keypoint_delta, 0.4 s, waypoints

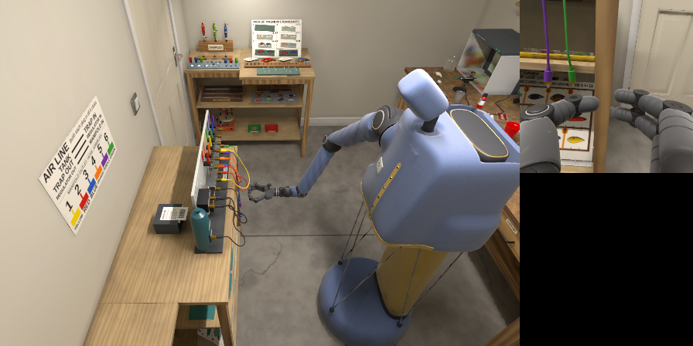R -81 1625 1521, -100 2 -3, -3 0 100, 20, tips 0 -22 158, 15 20 160, -15 21 160. Base. Camera 2076, 0 69 73, 100 0 0

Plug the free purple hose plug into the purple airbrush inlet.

R498499493500499499501499508t500499500i500501500m500500500 B500500500
